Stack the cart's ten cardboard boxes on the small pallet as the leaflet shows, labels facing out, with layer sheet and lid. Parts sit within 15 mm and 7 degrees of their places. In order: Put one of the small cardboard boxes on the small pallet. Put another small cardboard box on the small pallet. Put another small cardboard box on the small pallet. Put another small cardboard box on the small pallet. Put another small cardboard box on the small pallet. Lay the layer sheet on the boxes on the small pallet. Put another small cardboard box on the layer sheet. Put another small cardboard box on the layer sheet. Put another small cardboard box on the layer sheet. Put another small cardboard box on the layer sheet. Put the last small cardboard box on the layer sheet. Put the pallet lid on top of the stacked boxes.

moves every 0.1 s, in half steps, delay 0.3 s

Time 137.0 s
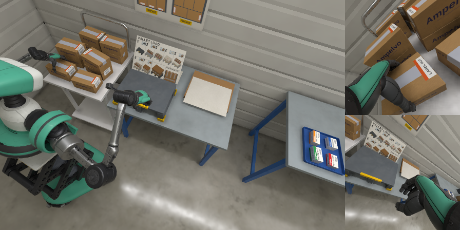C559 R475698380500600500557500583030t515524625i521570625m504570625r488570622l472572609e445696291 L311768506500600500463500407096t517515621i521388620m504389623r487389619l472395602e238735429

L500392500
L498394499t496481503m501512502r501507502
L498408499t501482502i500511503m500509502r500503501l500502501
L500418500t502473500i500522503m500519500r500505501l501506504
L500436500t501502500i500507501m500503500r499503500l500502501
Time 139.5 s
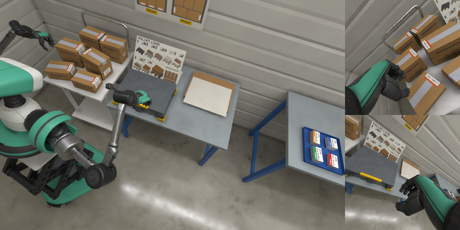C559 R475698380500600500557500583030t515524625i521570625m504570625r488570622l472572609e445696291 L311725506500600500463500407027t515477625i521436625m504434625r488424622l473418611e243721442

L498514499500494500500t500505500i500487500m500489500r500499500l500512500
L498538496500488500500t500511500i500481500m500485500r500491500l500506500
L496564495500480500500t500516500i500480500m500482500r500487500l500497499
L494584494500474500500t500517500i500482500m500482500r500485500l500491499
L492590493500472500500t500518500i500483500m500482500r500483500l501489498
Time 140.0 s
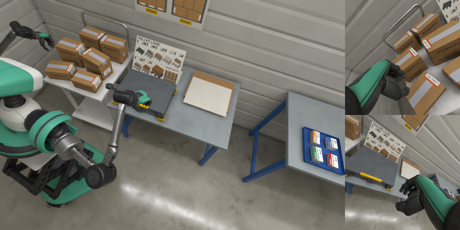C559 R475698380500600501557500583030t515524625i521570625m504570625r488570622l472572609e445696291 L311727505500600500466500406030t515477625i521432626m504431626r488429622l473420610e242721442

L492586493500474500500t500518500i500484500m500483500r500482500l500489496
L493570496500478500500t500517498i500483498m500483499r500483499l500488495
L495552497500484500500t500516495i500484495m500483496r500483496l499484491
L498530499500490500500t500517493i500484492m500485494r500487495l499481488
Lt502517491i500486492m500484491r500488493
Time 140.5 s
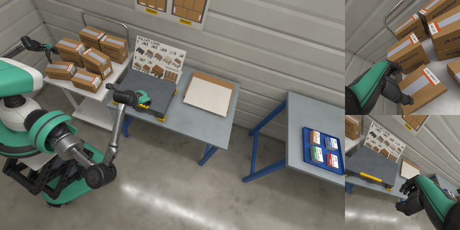C559 R475698380500600500557500583030t515524624i521570625m504570625r488570622l472572609e445696291 L309749504500600500488500401088t515505625i521402626m504402626r488402622l473405607e238726436

Lt500511493i500489493m500489493r500490494l500494495
Lt498505496r500491495l500495495
L498500499t499501498l499495496
L499516497i500499499
L501538498
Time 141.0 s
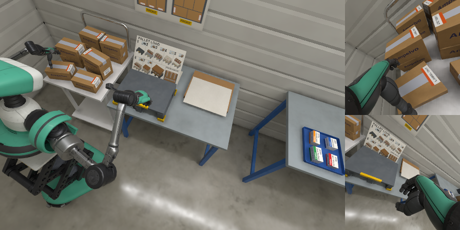C559 R475698380500600501557500583030t515524625i521570625m504570625r488570622l472572609e445696291 L309754504500600500494500400096t516528615i521380615m504379616r487381614l472386595e238729434

L501556498
L500564500t500499501i500501501m500501501r500502501
L500558500t500495504i500505504m500505504r500506504l501504504
L500548500m500505504
L501530498t500497502i500506504m500506504r500505504l500504504
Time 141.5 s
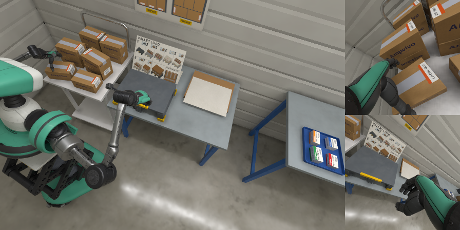C559 R475698380500600500556500583030t515524625i521570625m504570625r488570622l472572609e445696291 L309763503500600500494500400096t515527614i521378614m504378615r487377612l471381591e238731432

Li500506504m500506504r500505503l500505504
Lt500499500i500501500m500506503r500506503l500505504
L498500499t500498501i500501500m500506503r500506503l500505504
Lt500496502m500501500r500505503l500505503
Lr500499500l500504503
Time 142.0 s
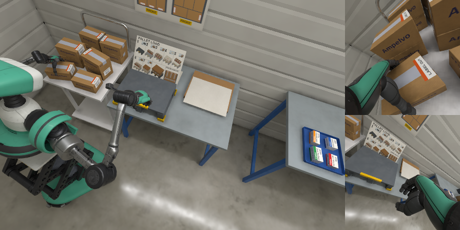C559 R475698380500600500557500583030t515524624i521570625m504570625r488570622l472572609e445696291 L309772503500600500494500400096t515522618i521384619m504386621r488386617l472388597e238734430

Lt500500499i500501500m500502500r500501500
Lt500491503i500506503m500506502r500504501
L500500500t500480505i500511504m500510502r500505502
Lt501474506i499513504m500510502
Lr500504501
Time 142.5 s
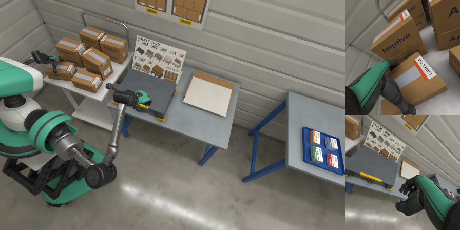C559 R475698380500600500557500583030t515524625i521570625m504570625r488570622l472572609e445696291 L309772503500600500494500400096t515520618i521385618m504387622r488387619l472394601e238734430

Lt501475504i500512504m500511502r500506502l500502501
L500486500t501476504
L500464500
L501434503t498478504i500514505m500512503
L500408500
L501394498
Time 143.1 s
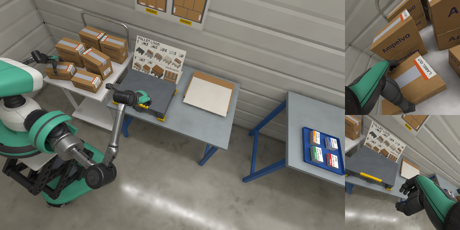C559 R475698380500600500557500583030t515524624i521570625m504570625r488570622l472572609e445696291 L309771503500600499494499400096t517514621i521387619m504389623r487389619l472396602e238734430

L501392498t496478503r501506502
L500394500
L498394499
L499400497
L501410498t495479503m501513502r501508502
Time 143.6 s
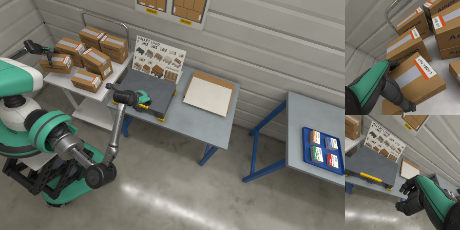C559 R475698380500600500557500582030t515524624i521570625m504570625r488570622l472572609e445696291 L309749503500600500494500400096t517514621i521387620m504389624r487389620l472396602e239728435

L501430498
L500448500e507476516
L498468499e498476508
L498484499e496488502
Le500502500
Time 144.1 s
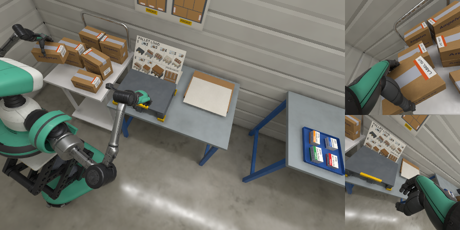C559 R475698380500600500557500583030t515524625i521570625m504570625r488570622l472572609e445696291 L309725503500600500494500400096t516514622i521387620m504388624r488388619l472396602e245723444

hold
Lt495479503
hold
B502499495
B508495484
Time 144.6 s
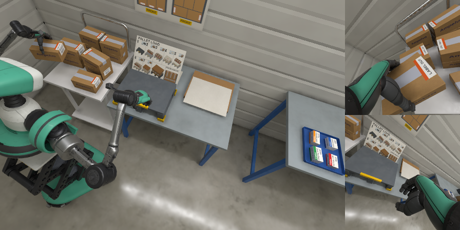C559 R475698380500600500556500583030t515524624i521570625m504570625r488570622l472572609e445696291 L309722503500600500494500400096t516514622i521387620m504388624r488388619l472396602e245720445

B515490470
B521486456
B526482444
Lt497480503 B530479435
B532476429
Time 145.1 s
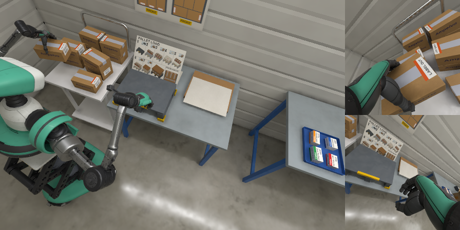C559 R479697375501600500560499580030t515524625i521570625m504570625r488570622l472572609e445696287 L319722506500600500489500401096t514514621i521387620m504388623r488388619l472396602e253720450

B533475426
B533476427
B532477430
B530479436
B525483446
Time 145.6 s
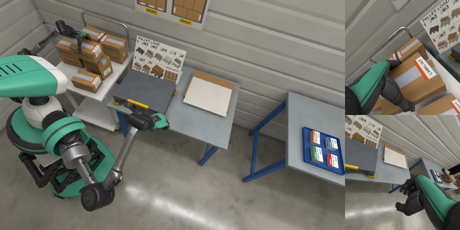C559 R500698346500600500578500563030t515524625i521570625m504570625r488570622l472572609e446696269 L376722511500600500466500406096t514514621i521387620m504388624r488388619l472396602e298720473

B520487458
L494494499501500498500 B513491471
Lt498481503i499515505r500509503 B507496486
hold
hold
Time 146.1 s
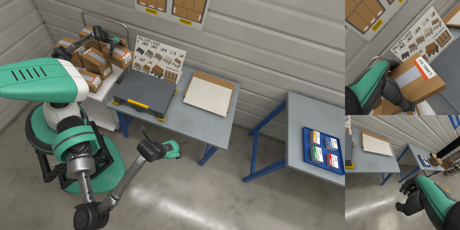C559 R513699315500600501589500545030t515524624i521570625m504570625r488570622l472572609e442696252 L427722503499600500446499416096t514514621i521387620m504388624r488388619l472396602e342720483

hold
hold
Lr501510503
hold
hold
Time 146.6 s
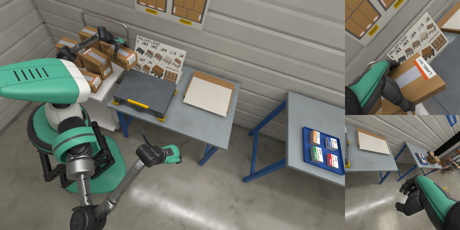C559 R513698312500600500590500543030t515524625i521570625m504570625r488570622l472572609e442696250 L432722502500600500444500417096t515515621i521387620m504389624r487389620l472396602e347720484

L521502492500498500500t496481502
L549510484500496500500e545502506
L572516475500494500500e570508504
L584518471500492500500e587518498
L596522466501492498500
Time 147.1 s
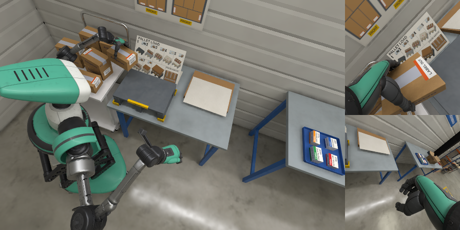C559 R513698312500600500590500543030t515524625i521570625m504570625r488570622l472572609e442696250 L434722502500600500445500417096t515514621i521387620m504389624r487389620l472396602e349721484

L601524466501492498500t495483502i500516505r501511503
L602526465501490498500
L602526465500490500500
L602524465500492500500
L601524466501492498500
